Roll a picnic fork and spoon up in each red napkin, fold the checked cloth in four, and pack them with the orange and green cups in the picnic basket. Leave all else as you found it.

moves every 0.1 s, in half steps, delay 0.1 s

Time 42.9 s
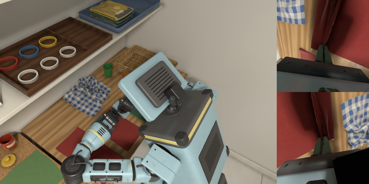C549 R477766431461588527428453550006e537704481 L455766402462588527573547449003e445708318

R512508491495500493500 L505506497495500493500
R508506496 L502504497498500496500
L500502500
L500502500
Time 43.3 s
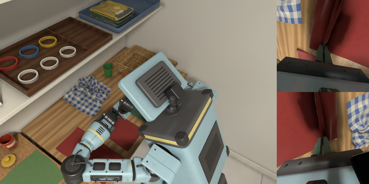C549 R479767429465591524425458551007e537705481 L456767401465591524574542448003e445709318

R500500500
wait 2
R500500500500500500503 L500500500500500500510
L500500500500500500507
hold
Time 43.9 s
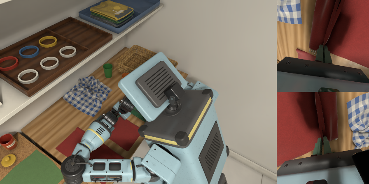C549 R479767429465591524425458551009e537705481 L456767401465591524574542448006e445709318

hold
R500500500500500500509 L500500500500500500508
hold
hold
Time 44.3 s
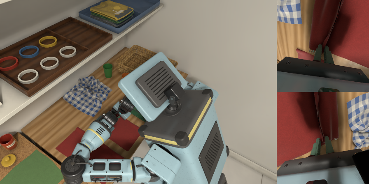C549 R479767429465591524425458551016e537705481 L456767401465591524574542448010e445709318

hold
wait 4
R501490498497500495503 L501490498497498495503
R502480497495500491507 L505480497492498491507
R501474498491500488500 L505474497491500488500
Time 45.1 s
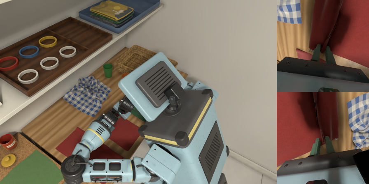C549 R479767429467591523425459552021e537705482 L456767401467591523575541448021e445708318

R503474500490500487514 L505474497490500487515
R503478500490500484500 L502478497490500484500
R500482500488500480517 L500480503489500481517
R493484505486500479500 L495484506486500482500
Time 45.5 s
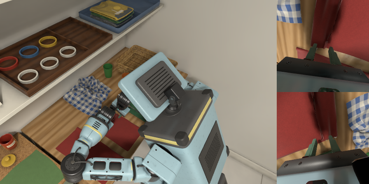C549 R480761429476596517421471554039e538703482 L457761401476596516579529446040e446705319

R489486511486500479517 L493486509485500480516
R483490515486500482500 L487488513486500482500
R479492517488500483510 L483492515488500483511e500494526
R479494517491500485500e492500491 L483496515490500484500e503492525
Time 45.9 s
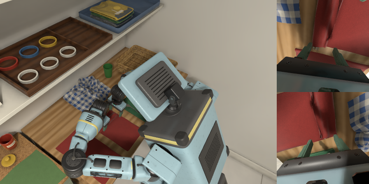C549 R477758431491599506418489556070e537704482 L455758402491599506582511444070e446704324

R482498516491500488500e491494488 L485496513491500488500e500498523
R490498510495500493500e497498495 L491498508495500493500
hold
hold
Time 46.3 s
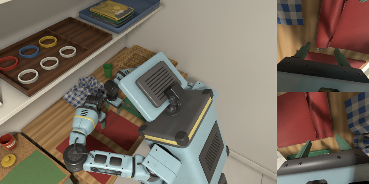C549 R474757434501600500418501557080e536704480 L452757405500600499582499443080e446703329

hold
R492502497500500500497 L495498496500498500496
R483502492498500499493 L493498492498498496491
R480502490498500496500 L492496491497500495500
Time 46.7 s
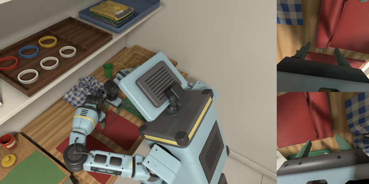C549 R473757434500600500418500557076e535705479 L452757405500600499583499444076e446703329

R479504488498500496495 L492496491497500495495
R479506488497500498500 L492496491497500495500
R480508487497500498494 L491496488497500495494
R481508485498500496500 L493496489497500495500
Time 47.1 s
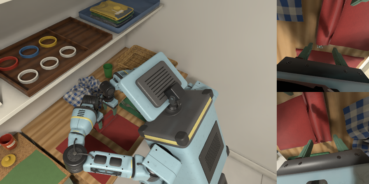C549 R469758431503600498418504557068e531706475 L450756403505600497583494444066e446703328

R482510484498500496500 L492496491497500495497
R483514479 L492496491495500493500
R485518480498500499500 L492498491495500491500
R490520484498500499500 L495498493495500491500
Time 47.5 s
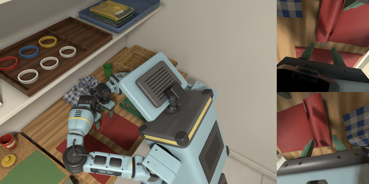C549 R465760428506600496418507556062e528708469 L449755401508599494582490444057e446703328

R495522491498500499497 L497498495495500493500
R497522498498500499497 L500498497495500496500
R498522499 L498500499495500496500
R500520500
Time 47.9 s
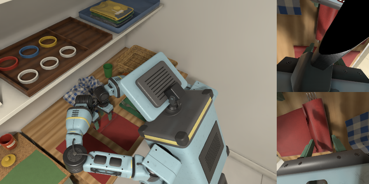C549 R463765425507600495418509556059e526711466 L448755399515598490581482445057e446704329

R500518500 L500500500500500497500
hold
R501504498
hold
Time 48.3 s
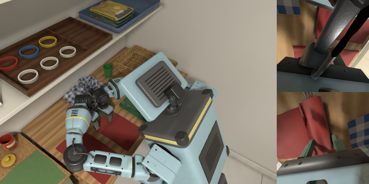C549 R463769425507600495418509556059e526713466 L447755399517598489581480445057e446704329

R500500500
R499500502500500500494
hold
hold
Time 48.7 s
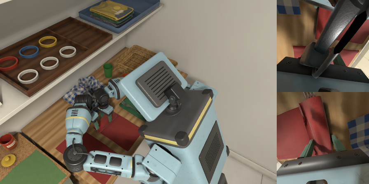C549 R463769425507600495418509556053e526713466 L447755399517598489581480445057e446704329

hold
R500500500500500500494
hold
hold
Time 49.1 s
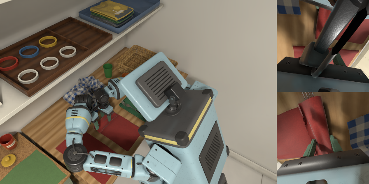C549 R463769425507600495418509556047e526713466 L447755399517598489581480445057e446704329

hold
hold
hold
hold
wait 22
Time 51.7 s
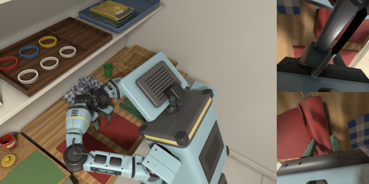C549 R463769425507600495418509556047e526713466 L447755399517598489581480445057e446704329

hold
hold
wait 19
R500500500500500500493
hold
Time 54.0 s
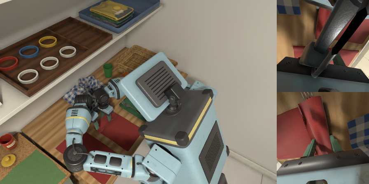C549 R463769425507600495418509556046e526713466 L447755399517598489581480445057e446704329

hold
hold
R500500500500500500493
hold
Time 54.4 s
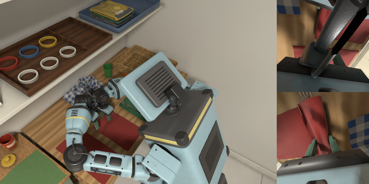C549 R463769425507600495418509556034e526713466 L447755399517598489581480445057e446704329

hold
hold
R500500500500500500494
hold
R500502500
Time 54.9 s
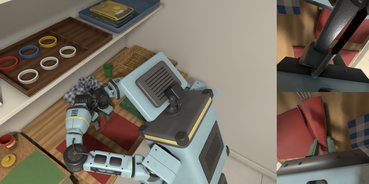C549 R463769425507600495418509556027e526713466 L447755399517598489581480445057e446704329

hold
hold
hold
hold
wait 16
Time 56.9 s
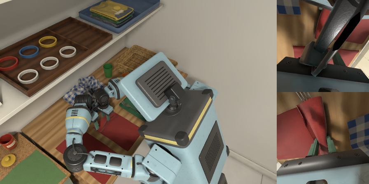C549 R463769425507600495418509556027e526713466 L447755399517598489581480445057e446704329

hold
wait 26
R500500500500500500493
hold
hold
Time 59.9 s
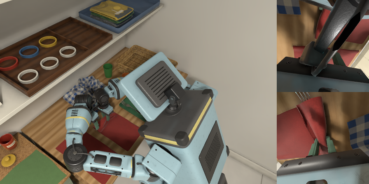C549 R463769425507600495418509556020e526713466 L447755399517598489581480445057e446704329

hold
R500500500500500500493
hold
hold
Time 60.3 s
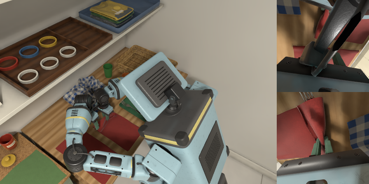C549 R463769425507600495418509556013e526713466 L447755399517598489581480445057e446704329

hold
R500500500500500500495
hold
R500500500500500500495
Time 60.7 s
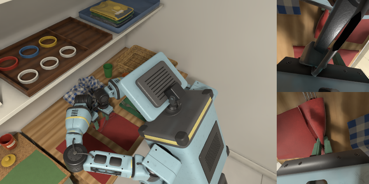C549 R463769425507600495418509556011e526713466 L447755399517598489581480445057e446704329

R502502501500500500495
R500502503500500500495
hold
R500502500
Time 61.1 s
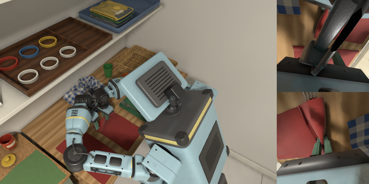C549 R463769426507600495418509556010e526713466 L447755399517598489581480445057e446704329

hold
hold
hold
hold
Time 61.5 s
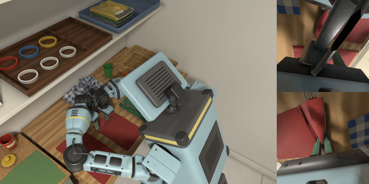C549 R463769425507600495418509556010e526713466 L447755399517598489581480445057e446704329

hold
R500498500502500504500e502488504
R500492500505500509500
R500490500509500512500
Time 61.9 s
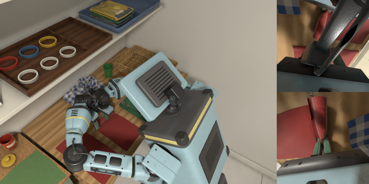C549 R463769425505600496418506556006e526712467 L447755399517598489581480445057e446704329

R501490498509502512500
R500488497509502512500
R500490500510500513500
R500492500510500516500
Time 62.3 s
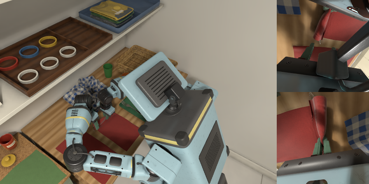C549 R463767425496600503418495557006e528709469 L447755399517598489581480445057e446704329

R501492498512500517500
R503494500514500518500
R501494498512500520500
R501494498512500520500
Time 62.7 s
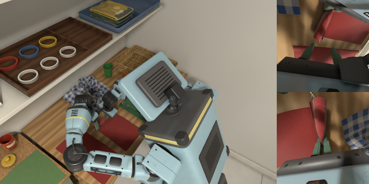C549 R463765425482598513420478555007e529706471 L447755399517598489581480445057e446704329

R504494498512500520500
R504494498514500521500e503480502
R501494498514500521500
R502494497515500520500
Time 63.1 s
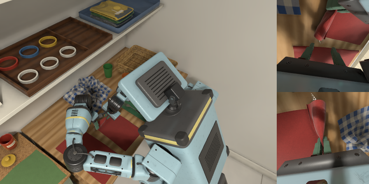C549 R464764425467592522425460552007e530703472 L447755399517598489581480445057e446704329

R504494498515500520500
R504496498514500521500
R504496498514500521500
R504494495514500521500
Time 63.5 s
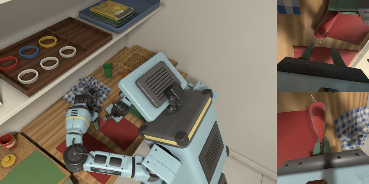C549 R465763424453582532432443547007e530701471 L447755399517598489581480445057e446704329

R504496495514500521500
R502496497514500521500e492492484
R504496498515502520500
R504496498514502518500
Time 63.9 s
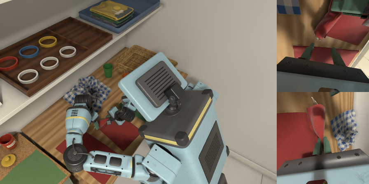C549 R465762423441570540443428540007e528699468 L447755399517598489581480445057e446704329

R505498497511500519500
R504498498511500519500
R505498497512500517500
R505498497512500514500
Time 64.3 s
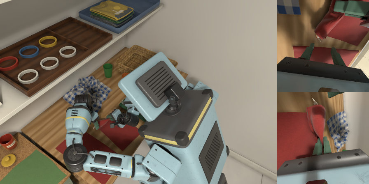C549 R466762423432557547454418533007e526699465 L447755399517598489581480445057e446704329

R504498498512500514500
R504498498509500515500e492496481
R502498497507500513500
R502498497505500509500
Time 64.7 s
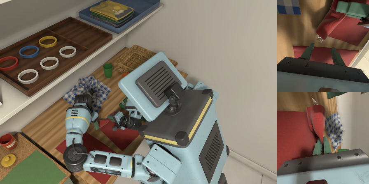C549 R467761422426545550463411526007e524700461 L447755399517598489581480445057e446704329

hold
R500500500502500501500
hold
hold
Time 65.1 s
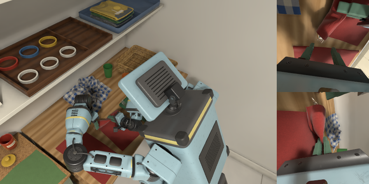C549 R468761422425542551466409524007e524700459 L447755399517598489581480445057e446704329

hold
R496498502500498500500
R491498505500496500500
R488498509500494500500
R488498509500492500500
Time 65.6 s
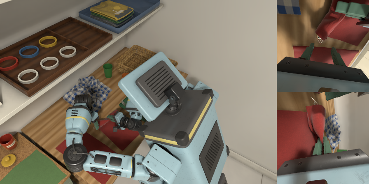C549 R466761423424542550465409523007e524699460 L447755399517598489581480445057e446704329

R487498510500492500500
R485498509500490500500
R484498510500490500500
R483498512500490500500
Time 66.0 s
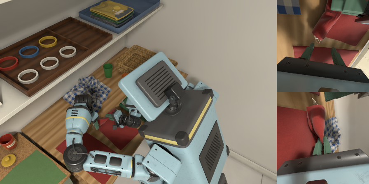C549 R463761425421542545463409520007e526698463 L447755399517598489581480445057e446704329

R480500512498490499500
R479500514498492499500
R479498514500492500500
R484500510498490499500
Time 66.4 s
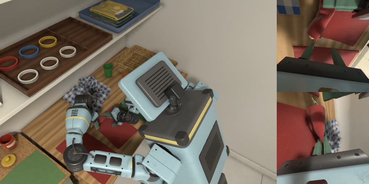C549 R459761428419543539461410518007e528697467 L447755399517598489581480445057e446704329

R491502505497492498500
R496502502497492495500
R500504500495494491500
R502508497496496489500
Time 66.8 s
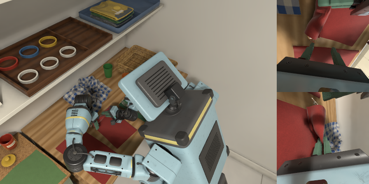C549 R457761429418547533457412518007e530696470 L447755399517598489581480445057e446704329

R504512495496496489500
R505512497496496489500
R508510496496496489500
R507508495496496492500
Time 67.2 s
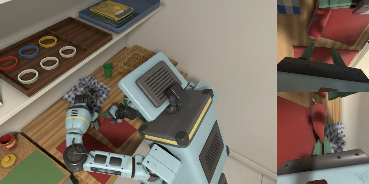C549 R458764428421555529449416519007e531696472 L447755399517598489581480445057e446704329

R504506495498498496500
hold
hold
hold
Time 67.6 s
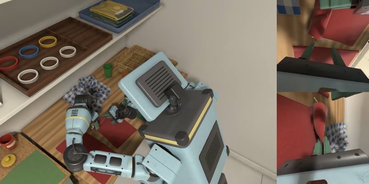C549 R459765428423557527446418519007e531696472 L447755399517598489581480445057e446704329

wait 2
R500500500499500494500
R500502500497500490505
R499502502494502488500
R500504503495502486508
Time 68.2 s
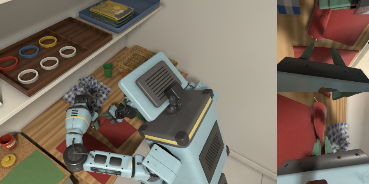C549 R459765427426561527442421521012e532695472 L447755399517598489581480445057e446704329

R500502500495502483500
R500502500494502482504
R500502500492502481500
R503502500492504478504
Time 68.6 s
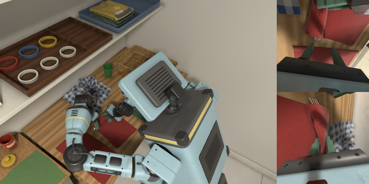C549 R459766428435571525433430525024e532694473 L447755399517598489581480445057e446704329

R504500498490504477500
R502500497490504477504e498492493
R502498497491504475500
R505498497491504475504
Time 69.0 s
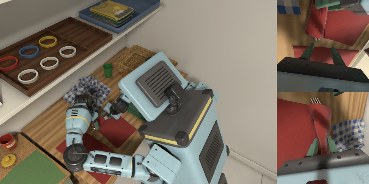C549 R459766427449583521423445532032e532692472 L447755399517598489581480445057e446704329

R505496497490504477500
R504496498490504477500
R505492497490506477500
R507488498490506480500
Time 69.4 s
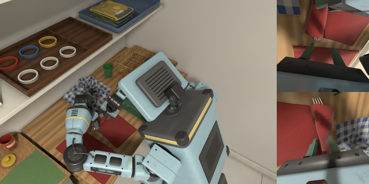C549 R460765427465592516416462538036e531693471 L447755399517598489581480445057e446704329

R507484498491506483500
R507482501492506484503
R507480501492506484500
R508478499493506487504
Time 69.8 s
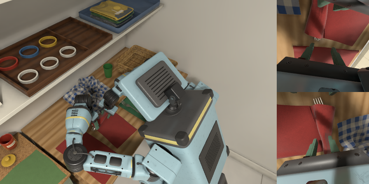C549 R462761426479597511414476544036e531693470 L447755399517598489581480445057e446704329

R507480498494506488500e501490496
R506482499496504489500
R504490498498502493500
hold
